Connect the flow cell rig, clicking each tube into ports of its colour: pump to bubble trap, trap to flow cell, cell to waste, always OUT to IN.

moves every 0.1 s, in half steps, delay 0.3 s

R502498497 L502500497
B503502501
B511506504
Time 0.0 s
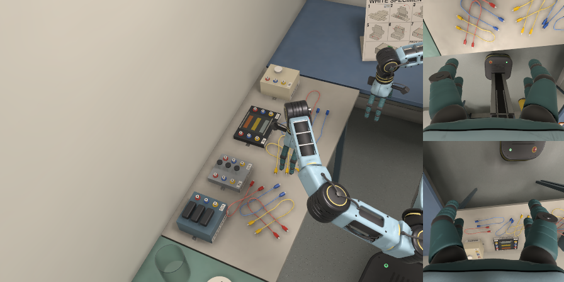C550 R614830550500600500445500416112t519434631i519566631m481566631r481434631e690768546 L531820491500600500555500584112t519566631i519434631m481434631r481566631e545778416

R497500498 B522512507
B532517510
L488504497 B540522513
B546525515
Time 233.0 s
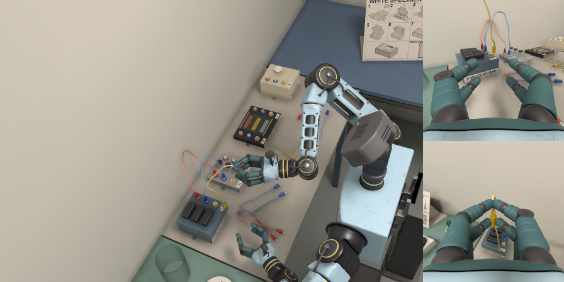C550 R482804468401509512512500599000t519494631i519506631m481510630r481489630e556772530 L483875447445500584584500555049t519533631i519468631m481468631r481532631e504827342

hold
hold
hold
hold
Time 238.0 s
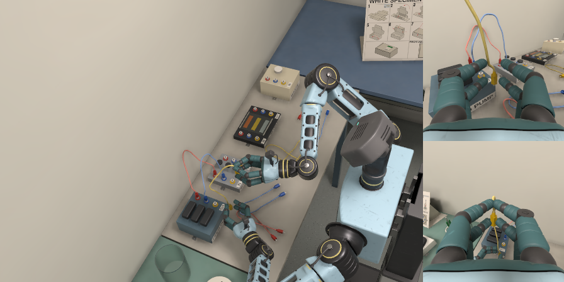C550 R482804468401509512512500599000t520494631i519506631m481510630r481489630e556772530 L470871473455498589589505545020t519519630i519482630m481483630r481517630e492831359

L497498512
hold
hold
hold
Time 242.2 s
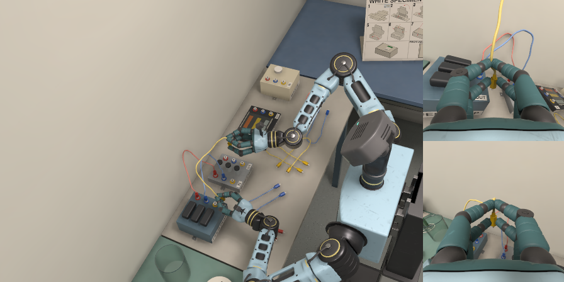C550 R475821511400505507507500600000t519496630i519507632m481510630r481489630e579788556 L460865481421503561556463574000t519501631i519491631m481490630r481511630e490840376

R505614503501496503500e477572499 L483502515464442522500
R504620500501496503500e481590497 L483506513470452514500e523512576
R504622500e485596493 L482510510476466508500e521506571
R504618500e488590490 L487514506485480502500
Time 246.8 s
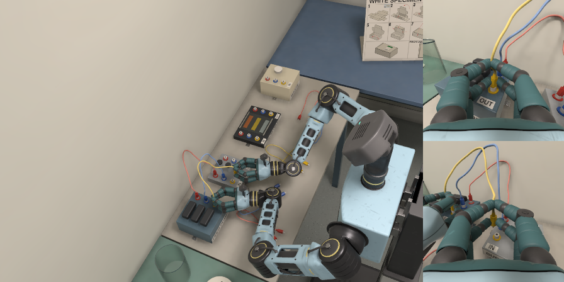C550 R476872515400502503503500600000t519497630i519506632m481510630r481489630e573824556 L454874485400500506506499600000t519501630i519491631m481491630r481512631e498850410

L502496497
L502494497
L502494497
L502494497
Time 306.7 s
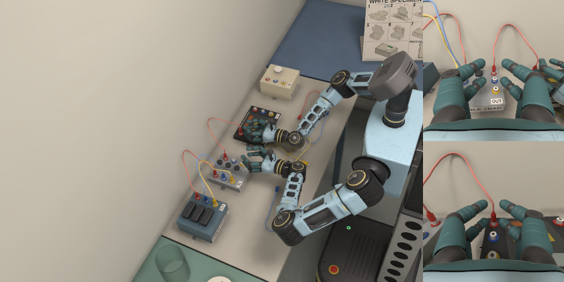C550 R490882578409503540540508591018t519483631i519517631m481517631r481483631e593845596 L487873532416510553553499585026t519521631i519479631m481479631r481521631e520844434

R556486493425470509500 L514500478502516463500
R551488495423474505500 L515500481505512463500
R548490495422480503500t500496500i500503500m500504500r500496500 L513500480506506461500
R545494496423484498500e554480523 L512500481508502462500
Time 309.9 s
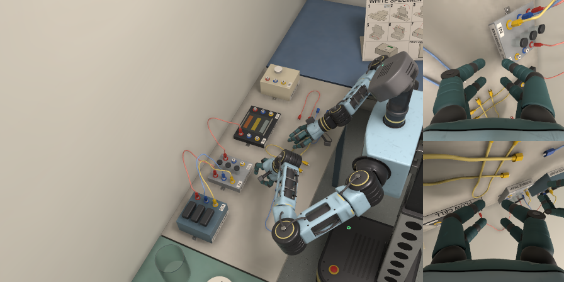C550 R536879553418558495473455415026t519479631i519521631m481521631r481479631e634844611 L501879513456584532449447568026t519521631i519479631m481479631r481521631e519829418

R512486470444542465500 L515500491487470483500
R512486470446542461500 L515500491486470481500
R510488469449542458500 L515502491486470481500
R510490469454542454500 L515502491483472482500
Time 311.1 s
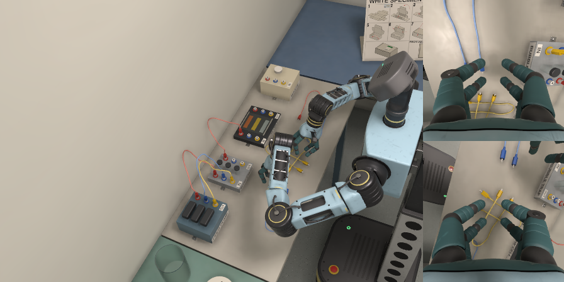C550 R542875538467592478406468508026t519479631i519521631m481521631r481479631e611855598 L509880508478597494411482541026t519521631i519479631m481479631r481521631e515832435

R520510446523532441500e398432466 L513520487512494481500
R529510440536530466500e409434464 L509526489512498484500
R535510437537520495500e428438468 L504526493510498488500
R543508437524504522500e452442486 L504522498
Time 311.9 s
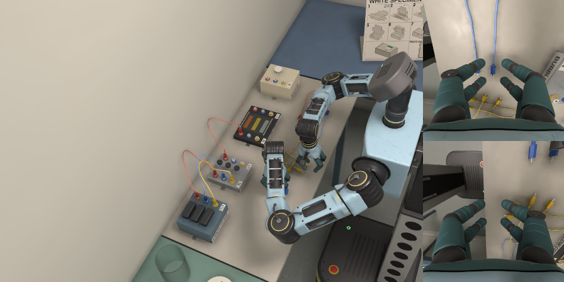C550 R550878520509599495410510542026t519479631i519521631m481521631r481479631e581839588 L512887504498600496405500530026t519521631i519479631m481479631r481521631e517835431

hold
hold
hold
L502512501t500497500i500503500m500503500r500496500
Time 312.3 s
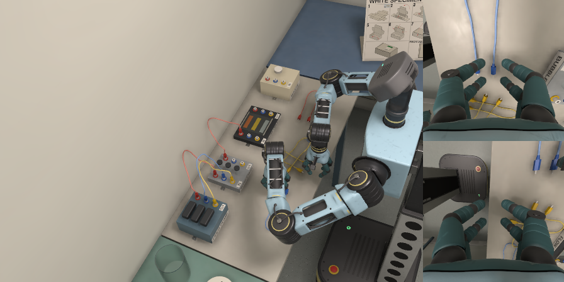C550 R554879514498600496408500538026t519479631i519521631m481521631r481479631e579835588 L513887504499600496405500530026t519521631i519479631m481479631r481521631e517835430

L502526501500502500500t500496499i500506499m500505499r500493498
L503540499500504500500t500486495i500522492m500521492r500478491
L503544499t500495499i500507498m500507498r500492498
L503542499t500486495i500520491m500520491r500480491
L503538499t500506503i500490504m500491504r500511504
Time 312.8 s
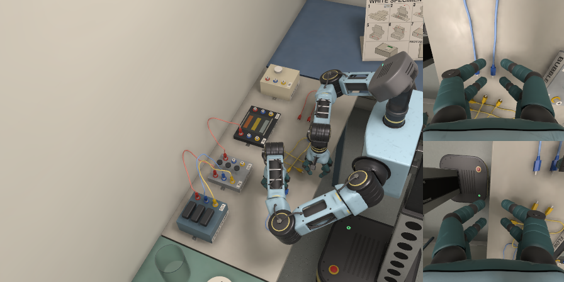C550 R554879514498600496408500538026t519479631i519521631m481521631r481479631e579836588 L513889504499600496405500530021t519518631i519481631m481481631r481518631e517836430

L503528499
L501520498
Lr500507502
Lr500503501
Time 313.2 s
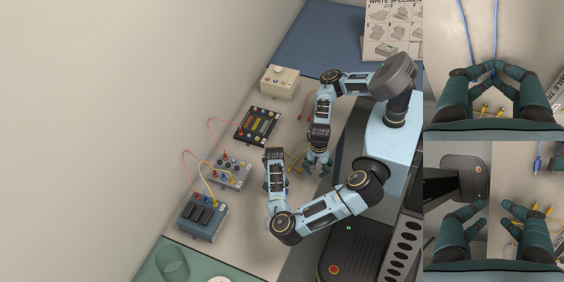C550 R554879514498600496408500538026t519479631i519521631m481521631r481479631e579836588 L513897504499600496405500532000t519509628i519495627m481492627r481506627e518838430

Lt500495500i500504500m500503501r500497501
hold
Lt500495500i500505500
Lt500495500i500505500m500505500r500496500
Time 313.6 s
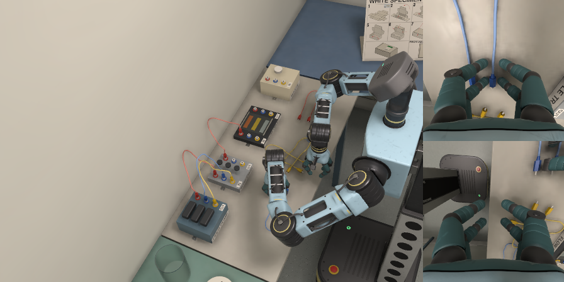C550 R554879514498600496408500538026t519479631i519521631m481521631r481479631e579836588 L513899504499600496405500532017t519516631i519483631m481485630r481515630e519839430

Lt500495500i500505500m500505500r500495500
Lt500495500i500505500m500501500r500499500
Lt500495500i500505500
Lt500495500i500505500
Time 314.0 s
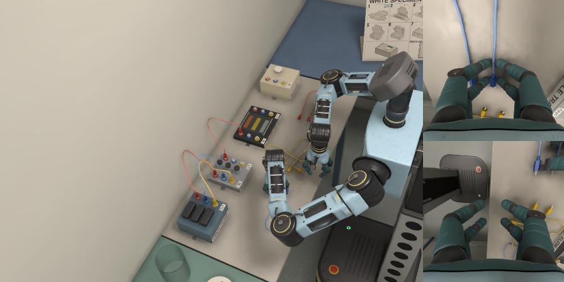C550 R554879514498600496408500538026t519479631i519521631m481521631r481479631e579836588 L513899504499600497405500532006t519510631i519488631m481486631r481513631e519839430

Lt500494500i500506500
Lt500494499i500507499r500501500
Li500509499
L503506499t500484491i500523488m500520491r500480491
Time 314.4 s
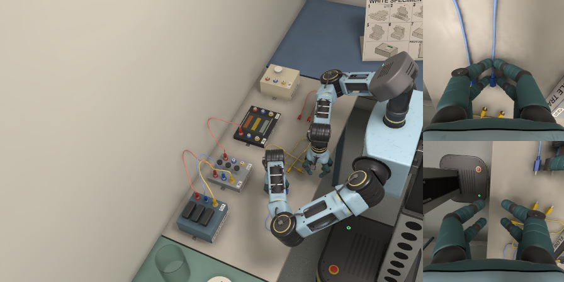C550 R554879514498600496408500538026t519479631i519521631m481521631r481479631e579836588 L513899504499600497405500532000t519506632i519491632m481486631r481512631e519839430

Lt500473482i500538472m500536477r500464477
Lt500465473i500546456m500544464r500456464
Lr500457464
Lt500467474
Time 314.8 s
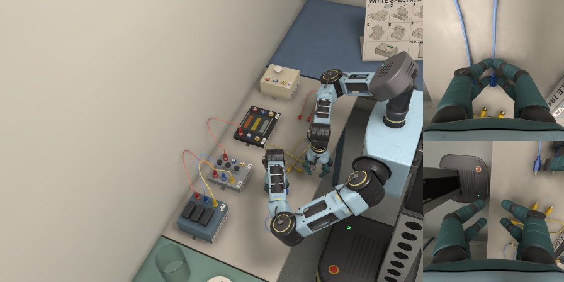C550 R554879514498600496408500538026t519479631i519521631m481521631r481479631e579836588 L513898504499600496405500532000t519505633i519493633m481488631r481512631e519839430

hold
Li500545458
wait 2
L498494499
R498500499 L495486497
R481504493 L480480494
R460508484 L464478489
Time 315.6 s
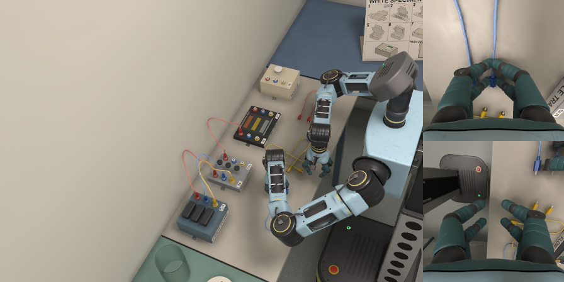C550 R554879514498600496408500538026t519479631i519521631m481521631r481479631e579836588 L513899504499600496405500532000t519503631i519494632m481489631r481510630e519839430

R431514475 L444480483502500501500
R410518466 L427482480504500500500
R397524460 L417484478506500499500
R394526458 L414486476506500499500e494476491
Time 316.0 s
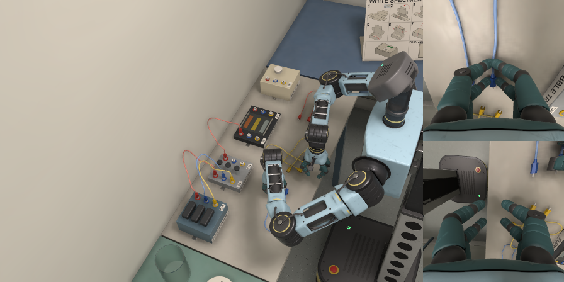C550 R551879513498600496408500538026t519479631i519521631m481521631r481479631e578836586 L510896503499600496405500532000t519503631i519494632m481489631r481510630e518838430

R403528459501498503500 L420486477
R417528463 L429488481
R442522472 L452490486502500501500
R466514483 L471492493
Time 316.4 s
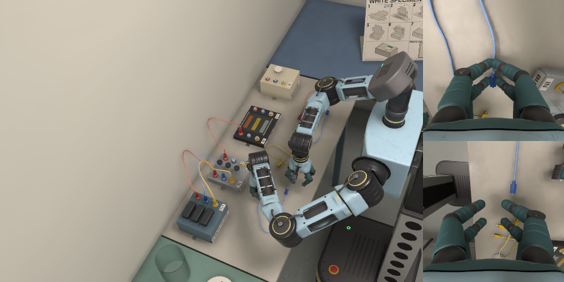C550 R535883507499600496408501538026t519479631i519521631m481521631r481479631e572835576 L496894500500600498405501532000t519503631i519494632m481489631r481510630e517834427

R484506492 L488494497
hold
hold
hold
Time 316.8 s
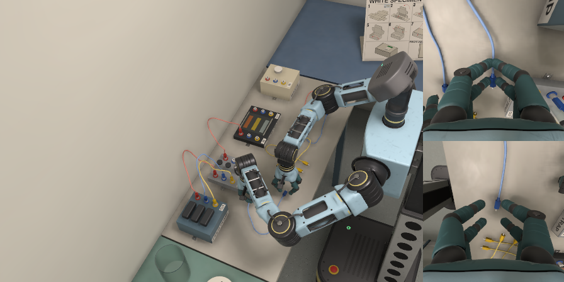C550 R523887502499600496407501537026t519479631i519521631m481521631r481479631e569834565 L487892497500600500405500532000t519503631i519494632m481489631r481510630e517832427

hold
hold
hold
hold
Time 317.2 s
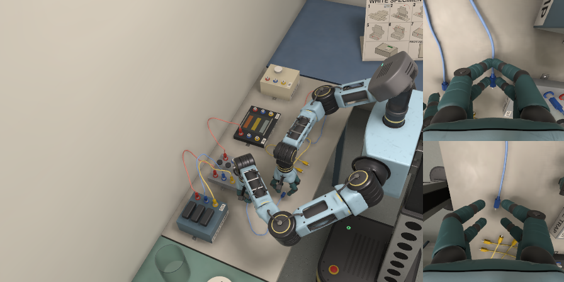C550 R522888501498600496407500537026t519479631i519521631m481521631r481479631e568834565 L485892497500600500405500532000t519503631i519494632m481489631r481510630e517832427

hold
hold
hold
hold
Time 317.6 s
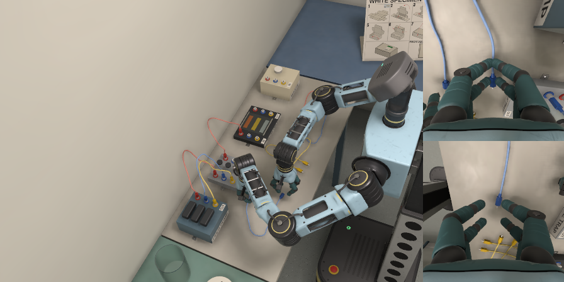C550 R522888501498600496407500537026t519479631i519521631m481521631r481479631e568834565 L485892497500600500405500532000t519503631i519494632m481489631r481510630e517832427

hold
hold
hold
hold
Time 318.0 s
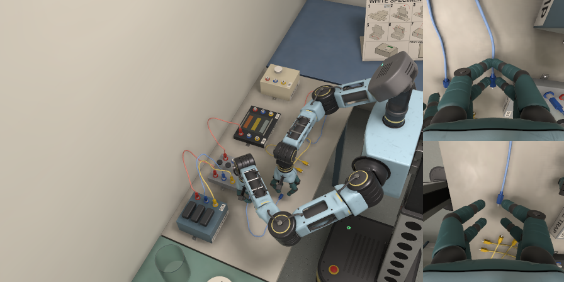C550 R522888501498600496407500537026t519479631i519521631m481521631r481479631e568834565 L485892497500600500405500532000t519503631i519494632m481489631r481510630e517832427

R489510491500510500500t500503499i500495499m500495499r500506499
R475524479500522500500t500514495i500479492m500479492r500521492
R464538470500530500500t500505499i500492498m500493498r500508498
R461544468499530502500t500515494i500478490m500478490r500522489
R473542478499522502500t500495503i500509504m500508504r500491504
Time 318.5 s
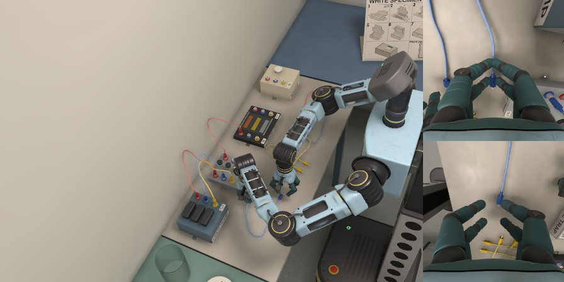C550 R521889500498600496408500540021t519481630i519518631m481518630r481482631e568834564 L486892497500600500405500532000t519503631i519494632m481489631r481510630e517832427

R486538489
R497528498m500510504
R500520500
hold
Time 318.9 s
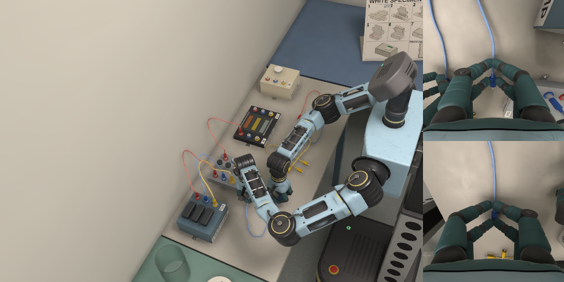C550 R515896496498600497416500554004t519488629i519508628m481509628r481491628e568835555 L485892497500600500405500532000t519503631i519494632m481489631r481510630e517832427

R503504499i500501500r500499500
hold
hold
Rt500505500i500495500m500496501r500504501
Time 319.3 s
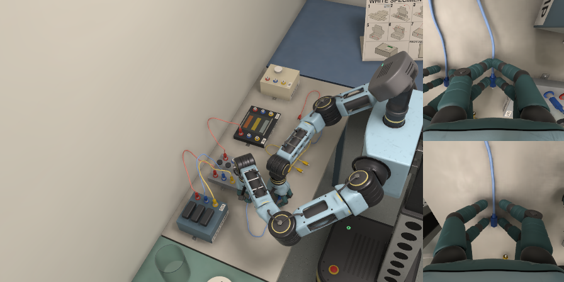C550 R514899495498600496416500554018t519483631i519517631m481516631r481484631e568836553 L486892497500600500405500532000t519503631i519494632m481489631r481510630e517832427

hold
Rt500505500i500495500m500496500r500504500
Rt500505500i500495500m500494500r500505500
Rt500505500i500495500r500506500
Rt500505500i500495500m500499500r500501500
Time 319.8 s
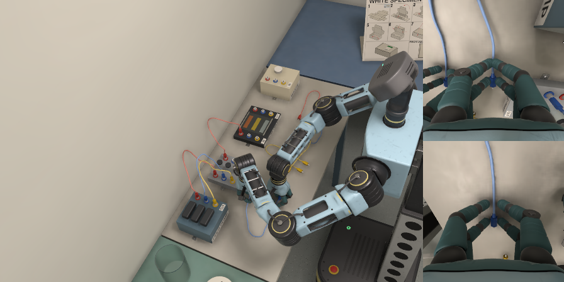C550 R514898495498600497416500554010t519487631i519513631m481514631r481486631e568836552 L486892497500600500405500532000t519503631i519494632m481489631r481510630e517832427

Rt500505500i500495500r500500499
Rt500503498i500495498m500492497r500507497
Rt500515491i500477487m500474487r500526487
Rt500526482i500463471m500459472r500540472
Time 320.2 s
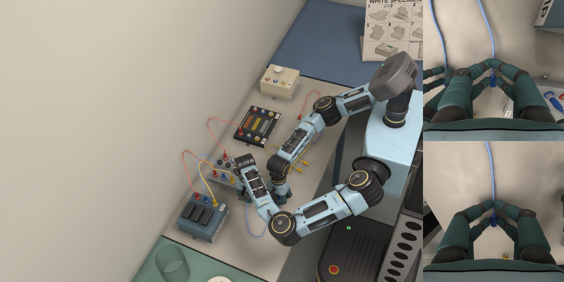C550 R514898495498600497416500554000t519493631i519508631m481513632r481488632e568836552 L486892497500600500405500532000t519503631i519494632m481489631r481510630e517832427

Rt500530477i500458461m500454462r500545462
Rt500529479i500459463r500544463
hold
hold
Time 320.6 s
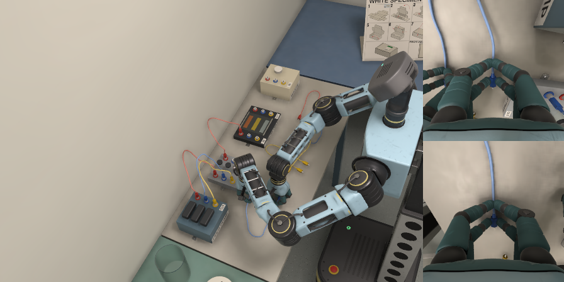C550 R514899495497600497416499554000t519495630i519506630m481512631r481490631e568836552 L485892497500600500405500532000t519503631i519494632m481489631r481510630e517832427

R503490502 L502488501
R503474502497498501500 L503478502
R507448504487482506500 L502470508500506507500
R512432510478464512500e502488575 L502468515499510513500
R519434519469448518500 L503472521498514518500
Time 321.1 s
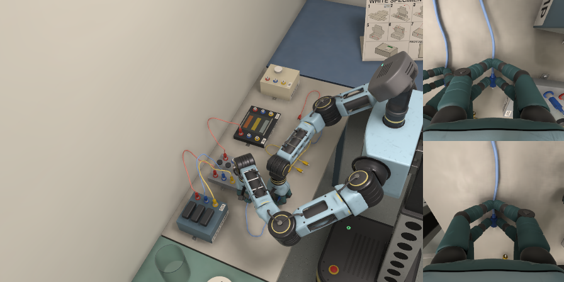C550 R514898495497600497416500554000t518495630i519506630m481511631r481490631e568836553 L485891497500600500405500532000t519503631i519494632m481489631r481510630e517832427

R522446526466440523500 L505478522498514518500
R523460531465436530500 L503484521498514518500
R523468534467436533500 L503488518498514518500
R524472537468436539500 L503490518498514518500
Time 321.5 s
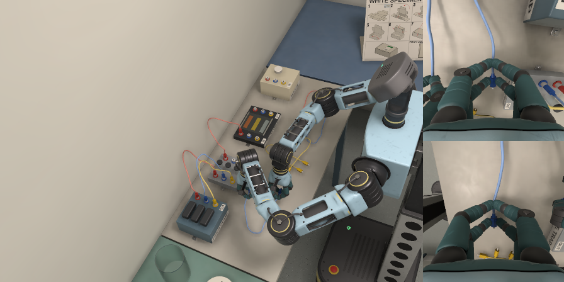C550 R516888497492598483407498536000t518495630i519506630m481511631r481490631e569835563 L485887499493600499407493537000t519503631i519494632m481489631r481510630e516831428

R526476538472438544500 L504490519500514519500
R525480539476440549500 L503490521500514519500
R526484541481442552500 L503490521499516521500
R525486542486444555500 L502490520499516521500
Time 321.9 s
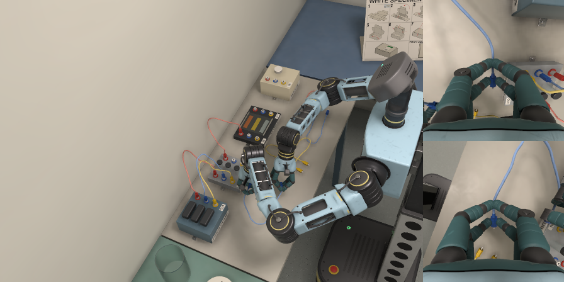C550 R519882502483590460402482500000t518495630i519505630m481511631r481490631e576839580 L485885502482598499412485545000t519503631i519494632m481489631r481510630e515830429

R524490541492446561500 L503492518499516521500
R524494541498450563500e571502557 L503492518499516521500
R522494540504452564500e565496551 L503492518499516521500
R520496539510454566500e559492545 L503492518499516521500
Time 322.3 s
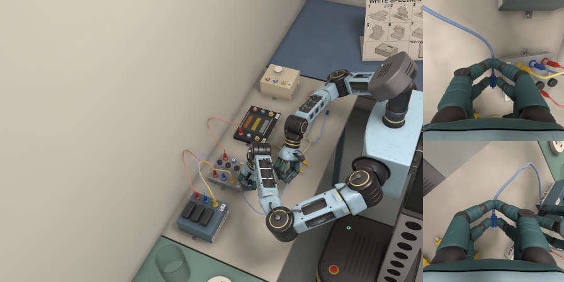C550 R522880507475580445414456476000t518495630i519506630m481511631r481490631e588842594 L485883505473596501418476552000t519503631i519494632m481489631r481510630e515830430

R519498538517456566500 L504492519500516519500
R515500536524458567500 L503492518498516518500
R513500535529460566500 L503492518498516518500
R512500534533462564500 L504494517497516519500
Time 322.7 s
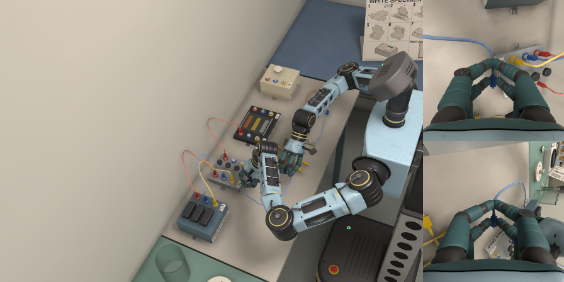C550 R526878515463568436451427452000t519496630i519506630m481511631r481490631e599842603 L485882509460592503427466560000t519503631i519494632m481489631r481510630e515830431

R508500536537464561500 L504492517497516519500
R505500537541464559500 L504494517495516518500
R502502534544464557500 L502494515496514517500
R499500535547466556500 L502494515496514517500
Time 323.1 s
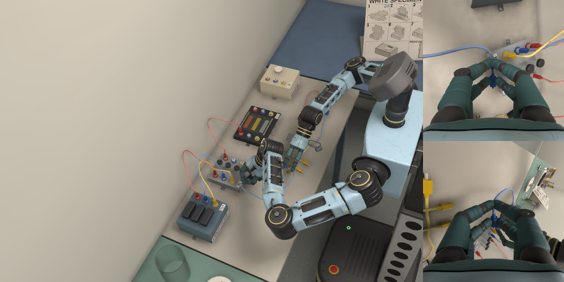C550 R527878521452562438493427432000t519496629i519506630m481511631r481490631e608840608 L485881512451587507437460567000t519503631i519494632m481489631r481510630e514830432

R496500536550468556500 L502494515496514517500
R495498535553468555500 L503492514495514516500
R494498536555468552500 L503494514495514516500
R492496535558470551500 L503494514494514517500
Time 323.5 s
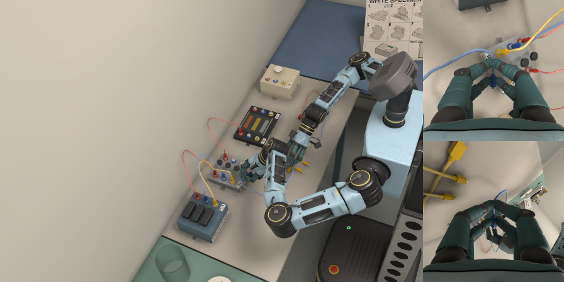C550 R527879528444560443530450419000t519496629i519506630m481511631r481490631e612837612 L485880515443582509448456573000t519503631i519494632m481489631r481510630e514830434

R490496534558472547500 L502494515494512517500
R492496523541482533500 L502494511495508511500
R497498512523490517500
L500498500499502502500
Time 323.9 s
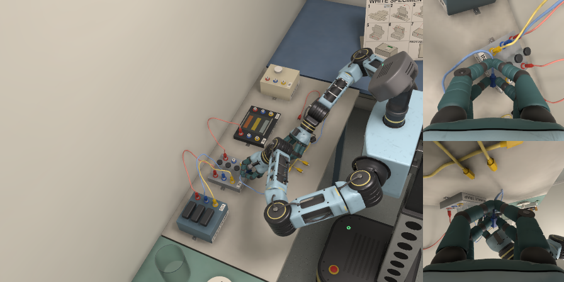C550 R525878534435559451555491417000t519497629i519506630m481511631r481490631e615834614 L485879518436576511458454578000t519503631i519494632m481489631r481510630e514830435

L501500498
hold
hold
R498502511507496504500 L501490498
